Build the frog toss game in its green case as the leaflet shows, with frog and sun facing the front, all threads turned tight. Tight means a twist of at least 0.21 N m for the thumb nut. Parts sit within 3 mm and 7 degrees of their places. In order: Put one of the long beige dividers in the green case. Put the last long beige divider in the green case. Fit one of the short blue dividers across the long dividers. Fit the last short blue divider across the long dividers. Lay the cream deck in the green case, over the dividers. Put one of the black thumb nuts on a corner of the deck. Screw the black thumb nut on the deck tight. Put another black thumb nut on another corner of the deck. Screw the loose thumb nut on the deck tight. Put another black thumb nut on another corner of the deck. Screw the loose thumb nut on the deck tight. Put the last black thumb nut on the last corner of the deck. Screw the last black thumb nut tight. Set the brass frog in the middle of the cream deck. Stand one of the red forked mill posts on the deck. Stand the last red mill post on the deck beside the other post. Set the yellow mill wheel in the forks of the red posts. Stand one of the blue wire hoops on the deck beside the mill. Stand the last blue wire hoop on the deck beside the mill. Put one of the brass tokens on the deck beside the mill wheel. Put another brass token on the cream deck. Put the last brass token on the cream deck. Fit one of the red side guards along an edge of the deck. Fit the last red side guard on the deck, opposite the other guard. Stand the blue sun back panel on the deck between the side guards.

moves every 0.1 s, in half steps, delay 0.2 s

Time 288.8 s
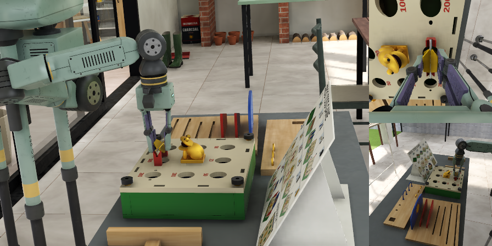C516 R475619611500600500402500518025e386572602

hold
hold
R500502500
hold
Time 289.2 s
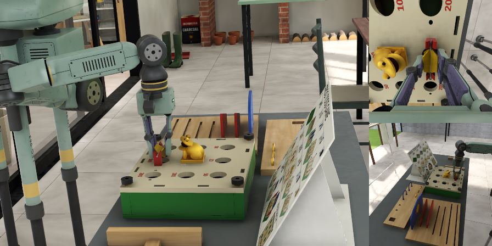C516 R475622611500600500402500518025e386574602

R500502500500500500514
hold
hold
hold
hold
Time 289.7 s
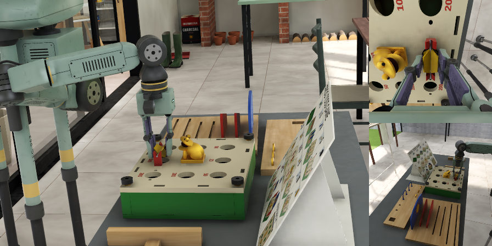C516 R475622611500600500402500518033e386574602

hold
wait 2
R500476500
R503448501500500500483
R515424504
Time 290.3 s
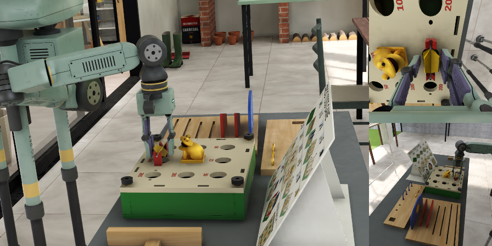C516 R475622611500600500402500518039e386574602

R531416510
R562436520
R590468529e599472490
R604496534e616504480
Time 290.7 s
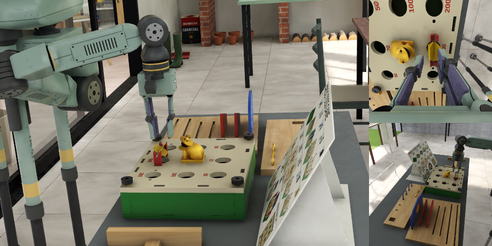C516 R478608612500600500402501518023e390566603

R608506534500498500500e620516483
R606514535e614510494
R604516536
R605518533
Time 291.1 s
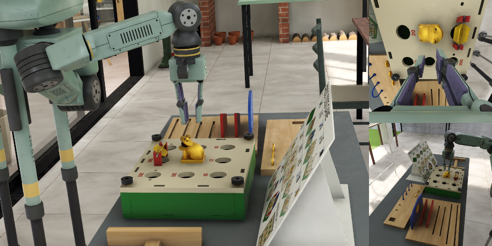C516 R499605619500600500402500518022e413565600

R605518533
R608520534
R606520535
R606518535
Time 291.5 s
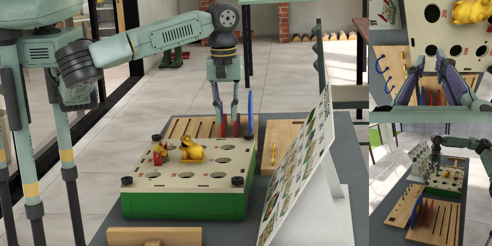C516 R518607625499600500402499518022e436564603

R605518533
R607520532
R608522534
R604528534
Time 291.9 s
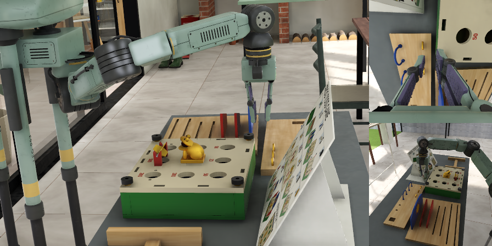C516 R543611634499600500402499518022e458566611

R596536531499500498500
R566544518
R534544506
R511530499
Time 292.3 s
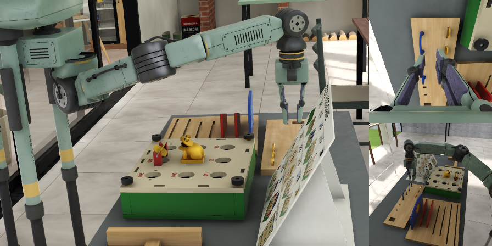C516 R565617641499600500402499518022e478571625

hold
hold
hold
hold
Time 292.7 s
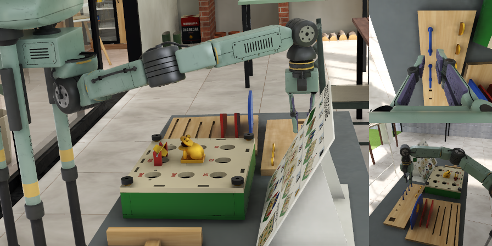C516 R569623642500600500402500517022e481574627

hold
R500518500
R500538500
R502554499
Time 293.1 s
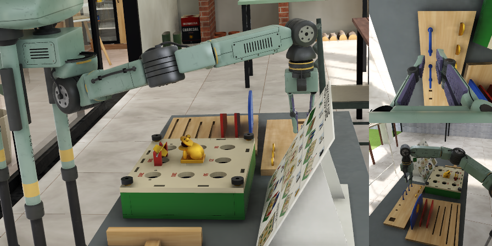C516 R569623642500600500402500518022e481574627

R501552502
R501542502
R500528500
R499514498
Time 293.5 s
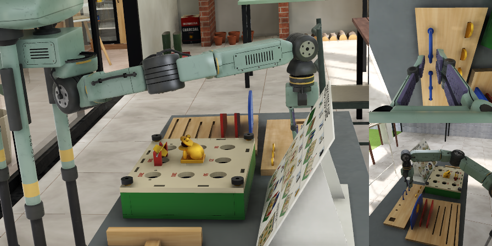C516 R569634642500600500402500517022e481578625

hold
R500500500
R500500500502500499478
hold
R500500500500500500500
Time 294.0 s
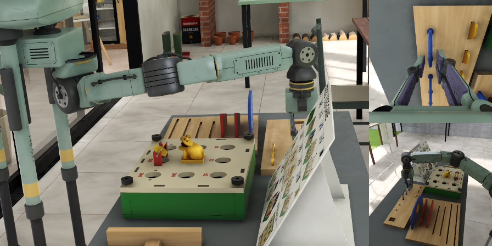C516 R569636642500600500402500518022e481580625

hold
hold
hold
hold
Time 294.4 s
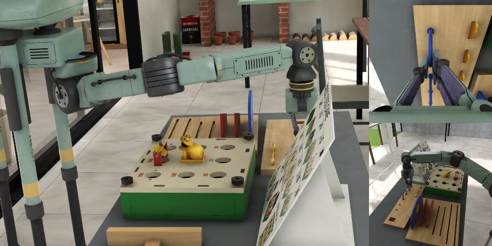C516 R569636642500600500402500517005e480580625

hold
hold
hold
R500488500
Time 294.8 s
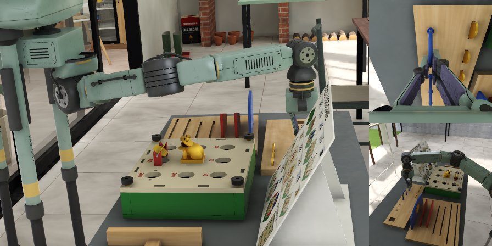C516 R569636642500600500402500517005e480580625

R500472500
R500458500
R500452500
R500454500
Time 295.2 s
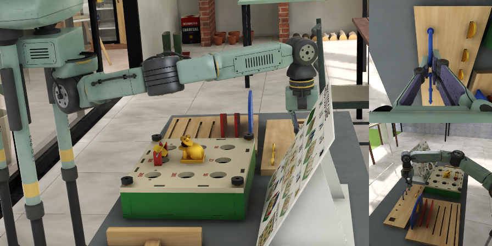C516 R569634642500600500402500517004e480579625

R500464500
R500480500
hold
hold
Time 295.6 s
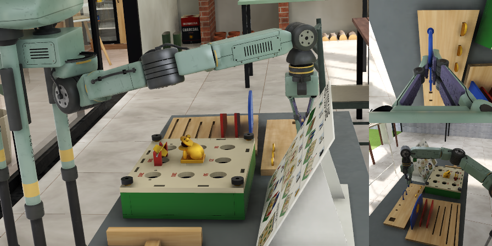C516 R569625642500600500402500518004e481575627

hold
R481494491
R458486480
R433476465
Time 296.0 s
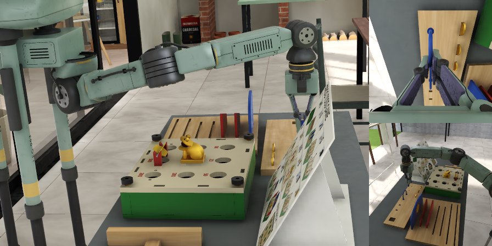C516 R569624642500600500402500517004e481574627

R416470457
R406468453
R406466453
R407468455
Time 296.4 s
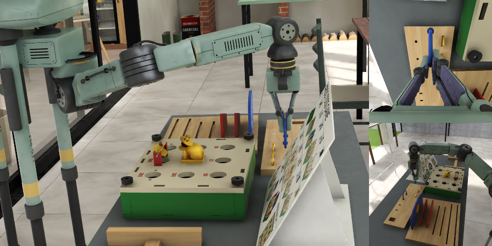C516 R554619634501600500402501518004e468570617

R403468452
R403466452
R406466453
R406468453
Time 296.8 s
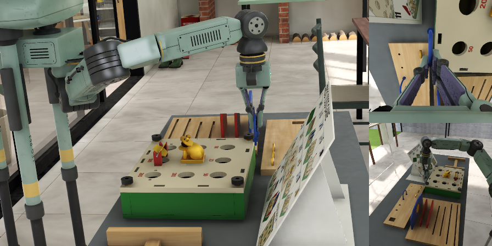C516 R534612625501600500402501518004e449566607

R406468453
R406468453
R406468453e413500492
R406470453e419512491
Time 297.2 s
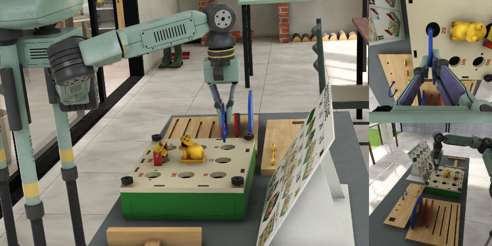C516 R517606616501600500402501518004e429562602

R405472451e416514495
R405478451e415510502
R402484450501502502500e413510507
R403500452e416520508
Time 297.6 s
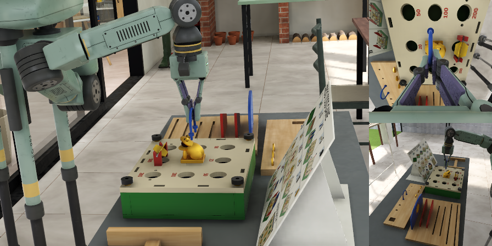C516 R495599605501600500402501518004e410564601

R408520454
R431554465e429528508
R462578480e450528505
R485578491
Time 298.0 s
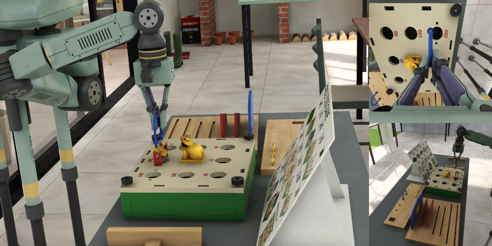C516 R475601595501600501402501518004e392568602

R497556497
R500528500
R500508500
hold
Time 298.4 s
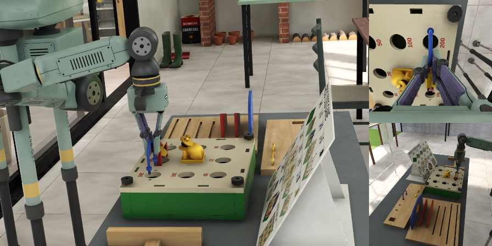C516 R472616594500600501402500518004e385574602

hold
R500506500
R500514500
R500518500
R500518500
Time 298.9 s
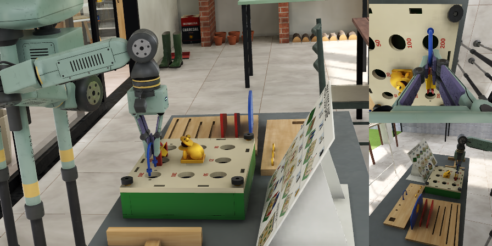C516 R472616594500600501402500518004e384574602

R500518500
R500516500
hold
R500504500
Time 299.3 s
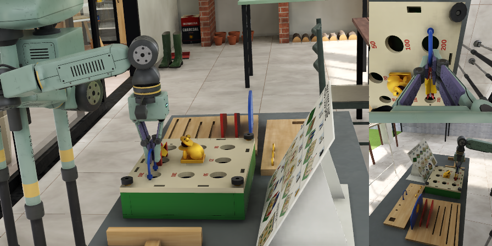C516 R472620594500600501402500518004e384576602

hold
hold
R500504500498500501512
hold
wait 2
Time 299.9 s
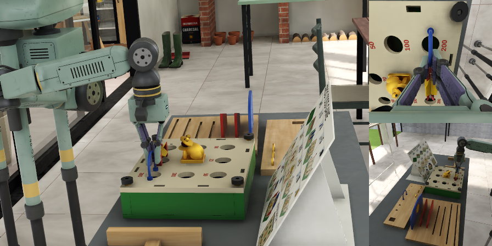C516 R472621594500600501402500518004e384577602

hold
hold
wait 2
R500478500
R500452500500500500504
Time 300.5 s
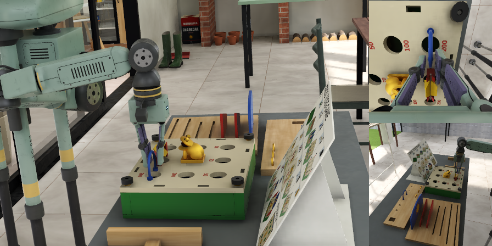C516 R472621594500600500402500518018e384577602

R506426504
R517418512
R545434532
R571468553
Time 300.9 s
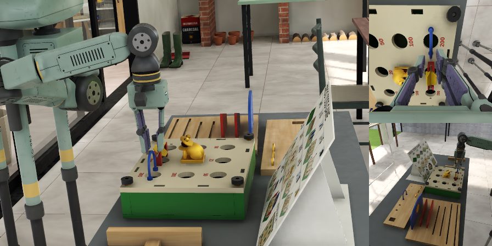C516 R473610594500600500402500518022e385572603

R584496563
R586506564
R586510564
R586512562e585496494
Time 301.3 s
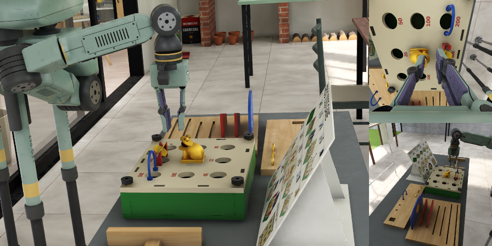C516 R487604605499600500402499518022e398564602

R586514564
R587514566
R587512566
R584512563
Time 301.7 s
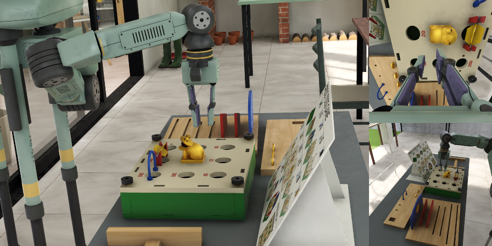C516 R506607618499600500402499518022e417562601

R586512562501498497500
R586512562
R586512564
R586512564
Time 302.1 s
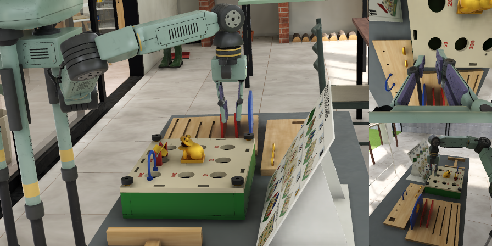C516 R524609632499600500402499518022e436561605

R586512564
R585514565
R586514564
R586512562
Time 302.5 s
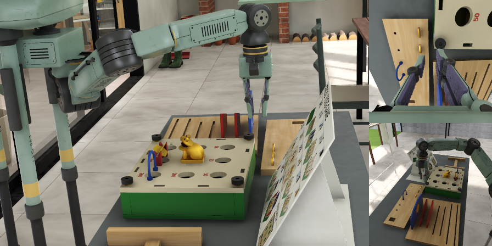C516 R542612645499600500402499518022e456561613

R586512564
R586514564
R583522561
R576532555
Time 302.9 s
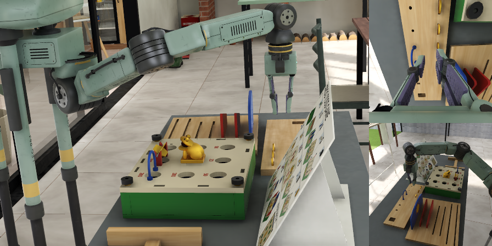C516 R560614659499600500402499518022e474564626

R552540536
R527542516
R507526501
hold
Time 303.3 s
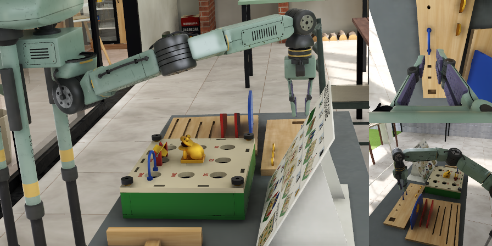C516 R573621669499600500402499517022e488570640

hold
hold
R502500499
hold
R500510500
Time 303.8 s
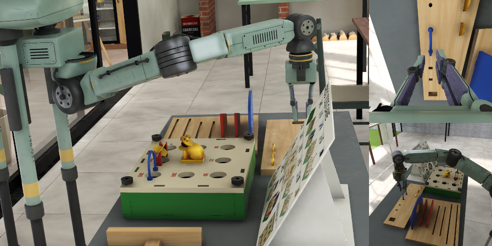C516 R574623669500600500402500518022e489571640

R500528500
R500544500
R500552500
R500548500
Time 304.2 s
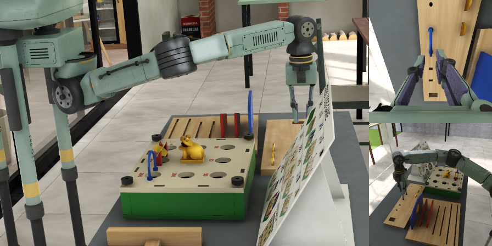C516 R574625669500600500402500518022e489572639

R500534500
R500520500
R499510498
hold
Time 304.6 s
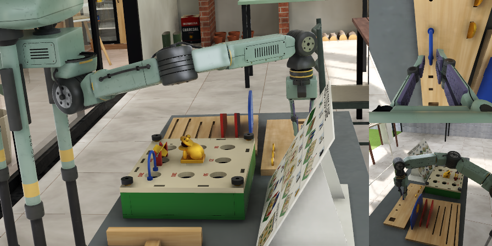C516 R574635669500600500402500517022e489576638

hold
R501498502500500500478
hold
hold
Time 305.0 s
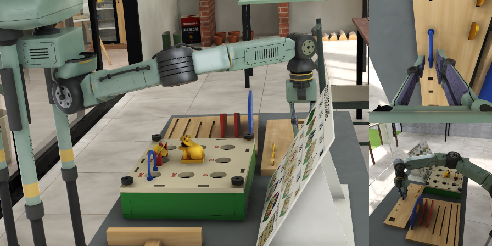C516 R574636669500600500402500518022e489577637

hold
hold
hold
hold
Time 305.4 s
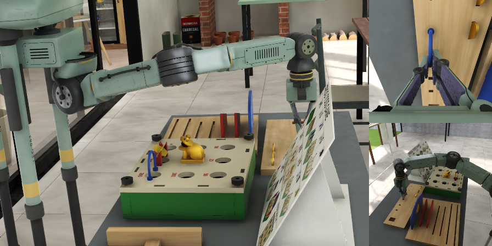C516 R574636669500600500402500518005e489577637

hold
hold
hold
R500488500
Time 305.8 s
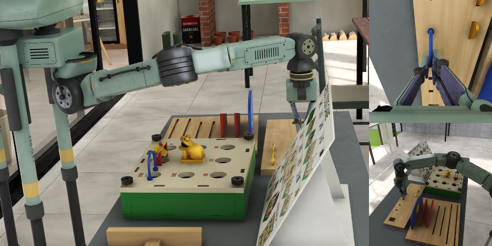C516 R574636669500600500402500518005e489577637

R500474500
R500458500
R500452500
R500456500
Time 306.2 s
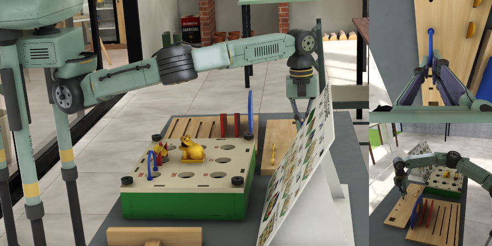C516 R574633669500600500402500518004e489576638

R500466500
R500480500
hold
hold
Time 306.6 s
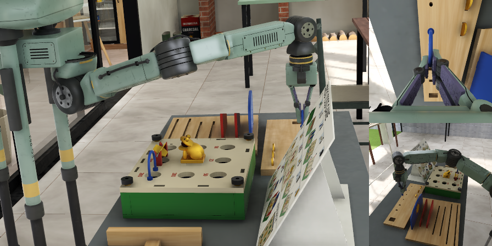C516 R574624669500600500402500518004e489572639

hold
R479492492
R454484486
R428472478e447478438
R411468473
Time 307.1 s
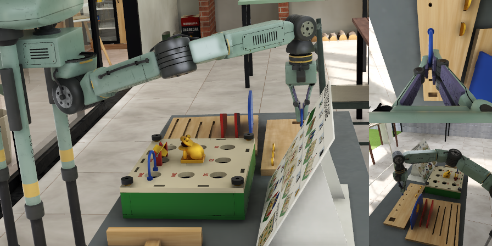C516 R574624669500600500402500518004e488571638

R404466469
R400464469e424484436
R400464469e428500439
R399464467e424496445
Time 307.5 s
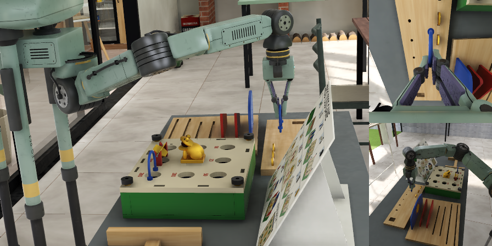C516 R558619664501600500402501518004e474565624

R397464468e417486452
R400464469
R398464470
R400464469
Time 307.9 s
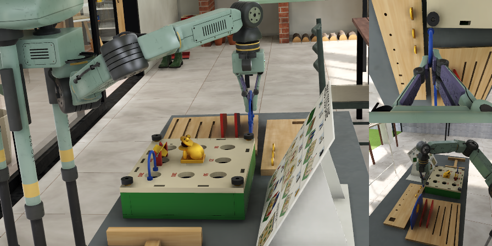C516 R534610657501600500402501518004e457563612

R400466469
R400468469e410500475
R397472468e406506477
R396480466e403512481
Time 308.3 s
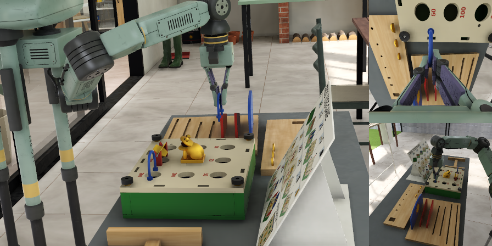C516 R513603650501600500402501518004e437560605

R395496467e392508490
R400516469499502503500e392516495
R427548476e419532491
R458576486
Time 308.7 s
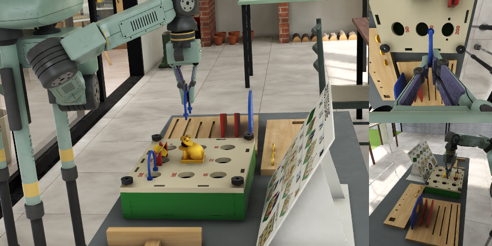C516 R492599643501600500402501518004e415562601

R482574495
R493558499
R500528500
R500510500
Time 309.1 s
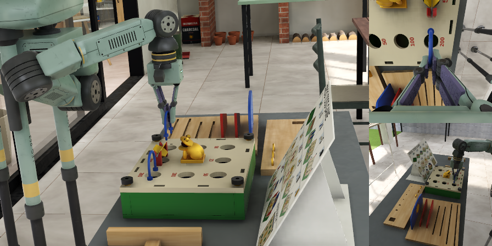C516 R481612640500600499402500518004e403569599

hold
hold
R500508500
R499516498500498500500
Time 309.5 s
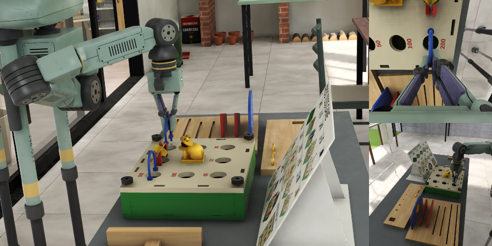C516 R481616640500600499402500519004e402571599

R499518498
R500516500
R500516500
R500516500
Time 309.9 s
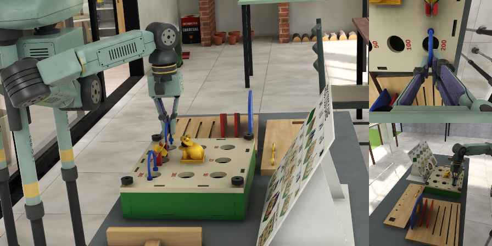C516 R481619640500600499402500518004e402572598

R500510500
hold
hold
R500506500500500500512
hold
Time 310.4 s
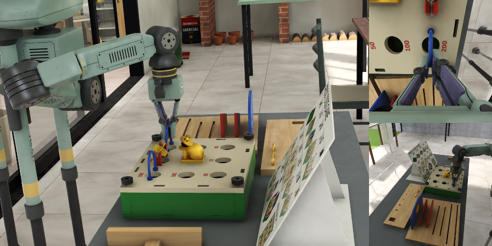C516 R481621640500600499402500518004e402573598

hold
hold
hold
hold
